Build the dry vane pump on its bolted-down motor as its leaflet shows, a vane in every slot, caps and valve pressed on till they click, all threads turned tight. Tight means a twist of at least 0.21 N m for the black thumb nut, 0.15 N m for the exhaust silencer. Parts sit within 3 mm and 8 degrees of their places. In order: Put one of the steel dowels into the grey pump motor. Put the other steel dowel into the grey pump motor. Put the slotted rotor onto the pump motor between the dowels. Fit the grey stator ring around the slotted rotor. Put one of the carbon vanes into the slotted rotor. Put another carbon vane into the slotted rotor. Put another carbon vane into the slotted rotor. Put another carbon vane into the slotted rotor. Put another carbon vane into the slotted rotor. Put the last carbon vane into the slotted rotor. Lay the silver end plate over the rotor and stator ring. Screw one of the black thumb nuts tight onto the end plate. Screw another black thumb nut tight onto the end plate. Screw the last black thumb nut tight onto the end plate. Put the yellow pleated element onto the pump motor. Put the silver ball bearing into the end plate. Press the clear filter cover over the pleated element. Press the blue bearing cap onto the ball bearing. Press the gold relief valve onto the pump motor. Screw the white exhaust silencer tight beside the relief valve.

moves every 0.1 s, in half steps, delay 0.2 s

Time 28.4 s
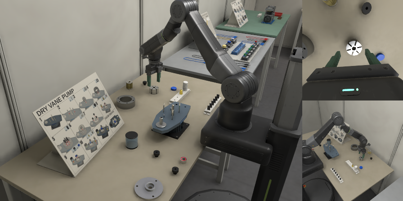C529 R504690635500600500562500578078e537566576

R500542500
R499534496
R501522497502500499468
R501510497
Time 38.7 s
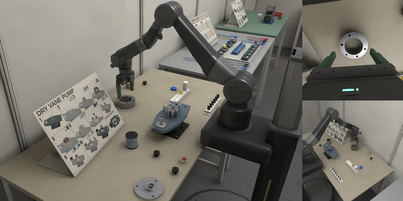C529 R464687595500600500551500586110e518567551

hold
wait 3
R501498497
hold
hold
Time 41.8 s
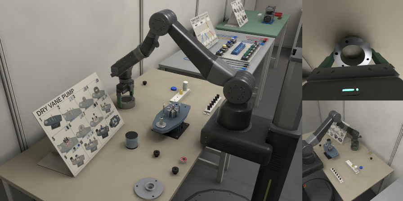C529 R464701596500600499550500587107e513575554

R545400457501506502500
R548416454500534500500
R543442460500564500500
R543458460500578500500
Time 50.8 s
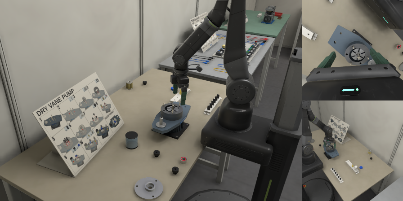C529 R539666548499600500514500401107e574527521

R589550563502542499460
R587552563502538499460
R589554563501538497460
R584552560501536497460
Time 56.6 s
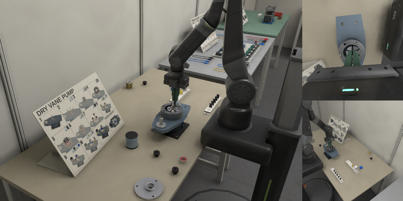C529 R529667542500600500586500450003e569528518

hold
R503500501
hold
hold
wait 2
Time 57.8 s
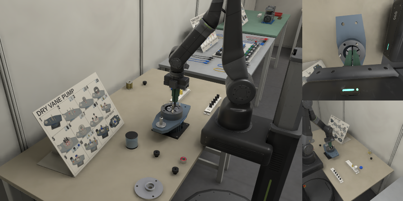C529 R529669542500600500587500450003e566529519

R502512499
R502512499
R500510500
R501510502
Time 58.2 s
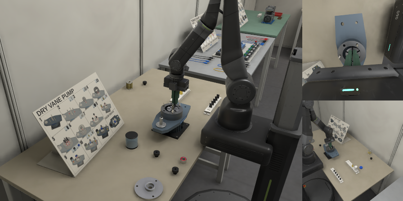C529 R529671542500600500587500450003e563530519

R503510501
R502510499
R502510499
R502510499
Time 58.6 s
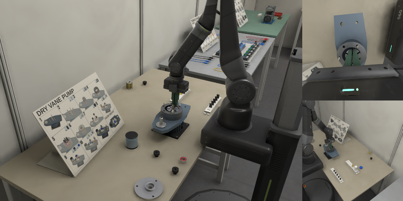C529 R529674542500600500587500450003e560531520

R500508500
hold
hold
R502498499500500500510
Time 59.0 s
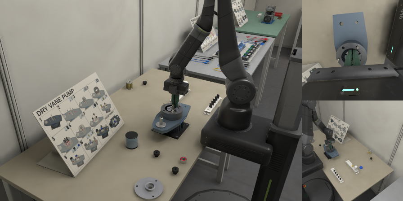C529 R529676542500600500587500450003e558532520

hold
hold
hold
hold
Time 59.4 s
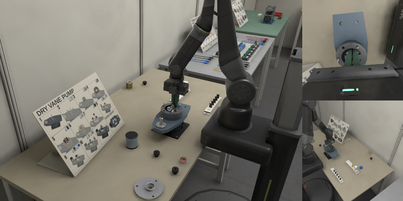C529 R529676542500600500587500450003e558532520

R503486501
R505464502
R525454519500494500500
R554458541500484500507
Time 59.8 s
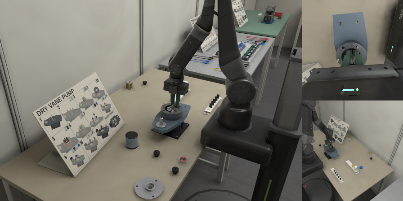C529 R529673542500600500587500450013e563530519

R567476553500462500500
R566496551500436500500
R569514554500422500500
R581526563502418499500
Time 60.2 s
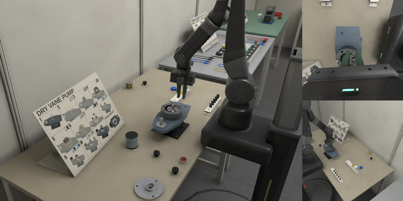C529 R539666550499600500593500464020e574527520

R590532571502420499500
R592536572501422497500
R592536572502422499500
R590534571502422499500
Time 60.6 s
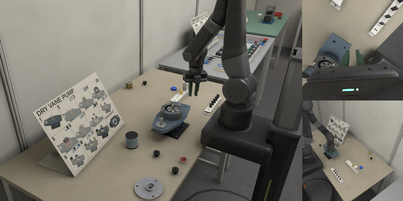C529 R556671564499600499597501523020e574528529

R577532558504424499500
R557528544504430499500
R545530533501450497500
R542538530501478497500
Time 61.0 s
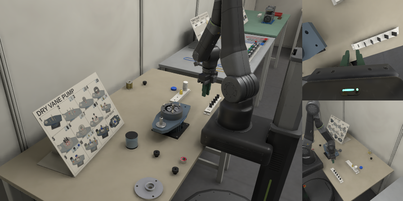C529 R575678578499600499568502573020e575533547

R532540525
R518536515
R508524504
hold
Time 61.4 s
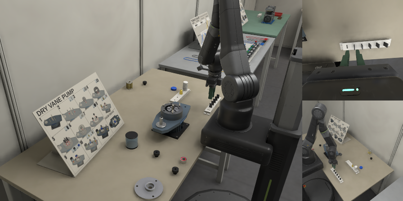C529 R584686585499600499550501587020e576538562

R499500498
hold
hold
hold
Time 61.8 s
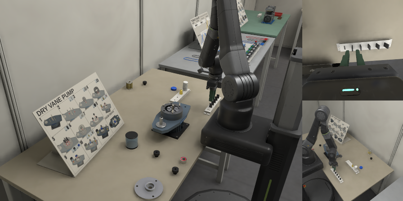C529 R584689586500600500550500587020e575541566

hold
R499498496
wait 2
R499502498
R499514498
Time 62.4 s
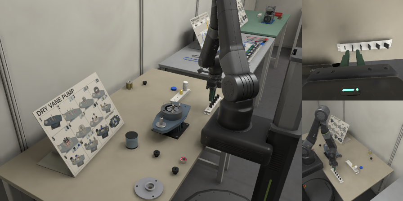C529 R584689586500600500550500587020e575541566

R499528498
R499530498
R499524498
R501514497
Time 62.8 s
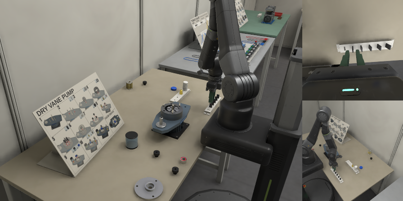C529 R584694586500600500550500587020e572545572

hold
hold
R499498498500500500480
hold
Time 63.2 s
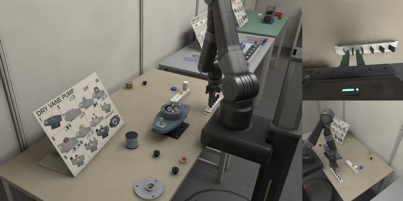C529 R584696586500600500550500587020e571547574

hold
hold
hold
hold
hold
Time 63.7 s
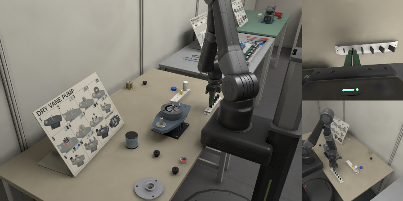C529 R584696586500600500550500587003e571547574

hold
R499476498
R496448495
R476424481
R452412464500502500500
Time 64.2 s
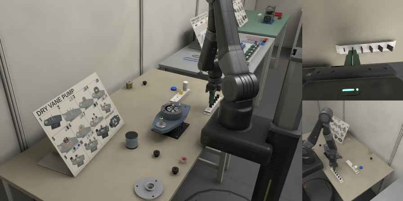C529 R584691586500600500550500587003e574542567

R429418448500514500500
R415434436500528500500
R405450433498530501500
R403456432499526503500
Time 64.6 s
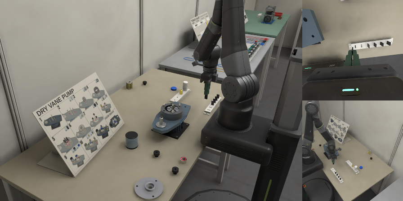C529 R570673575501600501559499581003e576530538

R403460432499526503500
R402460430497526503500
R402462430497526503500
R405468431498528501500
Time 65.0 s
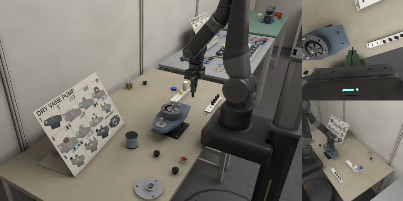C529 R548664560500600501574499567003e579527522

R416480440498526501500
R428494451498522501500
R442514461
R454532469499504503500
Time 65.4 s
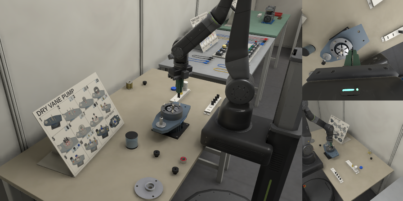C529 R530659547501600501585499552003e578527517

R473538482
R489536493
R497522499498500501500
hold
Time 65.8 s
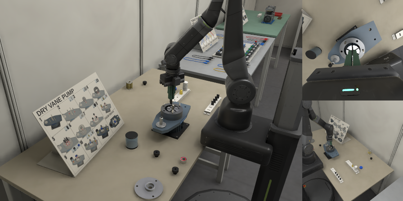C529 R524666542500600500586500550003e566529518

hold
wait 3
R503500501
hold
hold
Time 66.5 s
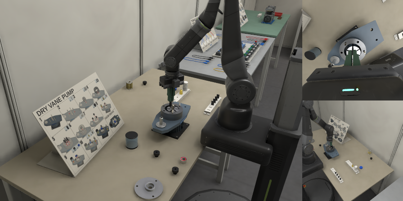C529 R523667542500600500586500550003e565529519

hold
R500502500
R500504500
R500506500
R502508499
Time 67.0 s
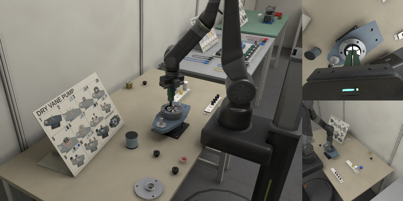C529 R524668542500600500586500550003e564530519

R502510499
R500510500
R500510500
R502512499
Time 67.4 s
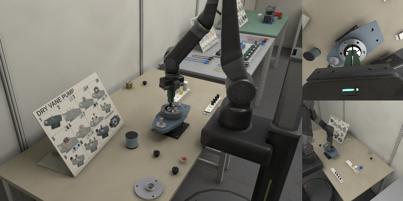C529 R524670542500600500586500550003e562530519

R502512499
R502510499
R501510502
R500510500
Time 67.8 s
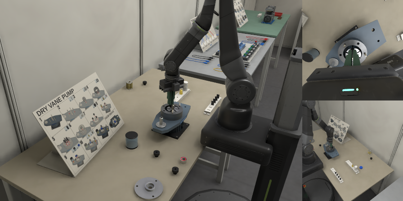C529 R524672542500600500586500550003e559531520

R502510499
R502510499
R500510500
R500506500
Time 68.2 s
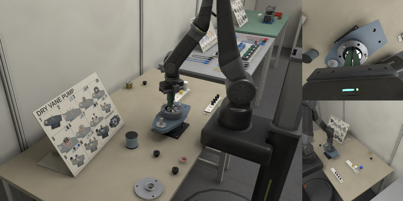C529 R524675542500600500586500550003e556532520

hold
hold
R502500499500500500510
hold
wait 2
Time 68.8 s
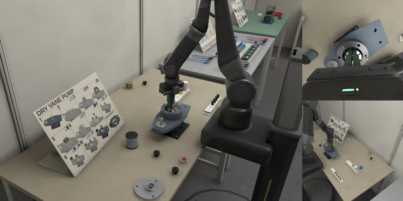C529 R524676542500600500586500550003e555533520

hold
hold
R501490502
R503470501
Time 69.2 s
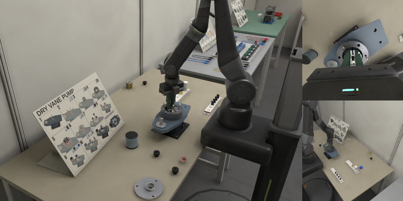C529 R524676542500600500586500550013e555533520

R519458513
R551456538500498500500
R575470559500490500507
R587496568500478500500
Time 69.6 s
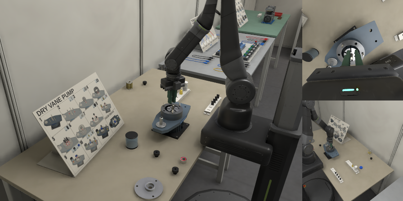C529 R527669545500600500586500551013e562530520

R591518568502472499500
R589528569502474499500
R589532569502476499500
R592536570501478497500
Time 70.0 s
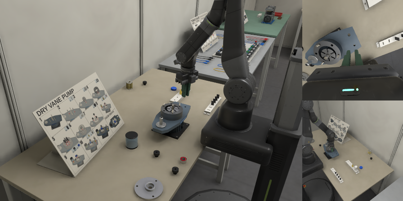C529 R548670561499600499575501566020e571529528

R592534570501480497500
R589534569502480499500
R588534567502480499500
R588534567501480497500
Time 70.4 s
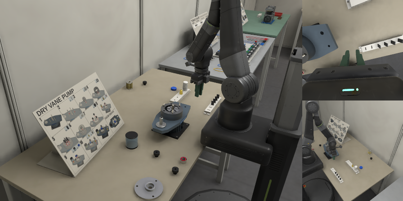C529 R567678577499600499564501577020e571532545

R580532561503480497500
R565530548504482499500
R547530533502488499500
R528528520
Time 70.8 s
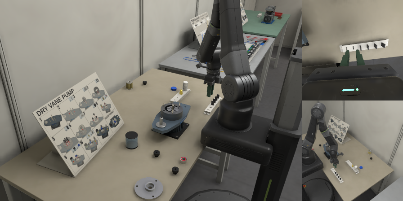C529 R584685590499600500552501585020e577538562

R514522510
hold
hold
R499500498
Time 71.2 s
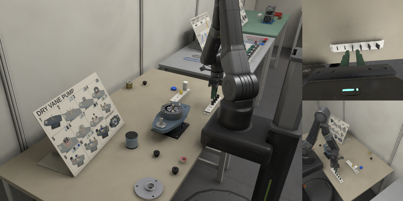C529 R588689593499600500550501586020e579542569

hold
R499506498
R499520498
R499528498
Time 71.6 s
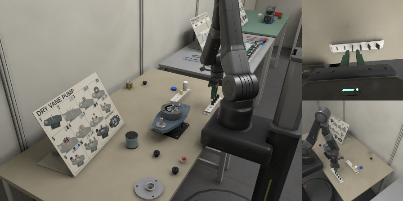C529 R588690593500600500550500586020e578542570

R499528498
R499520498
R499510498
hold
